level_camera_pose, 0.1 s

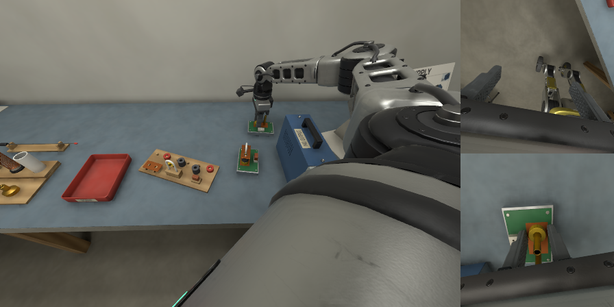R 121 445 574, 0 100 0, -7 0 100, 33. L -406 170 -71, 0 100 0, 73 0 69, 110. Base. Head -43 49. Camera 483, 0 75 66, 100 0 0
R530611393500600500493500600033 L398542232500600500573500569110 B500500500 E500500

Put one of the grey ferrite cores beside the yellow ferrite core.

R531606393500600500493500600033
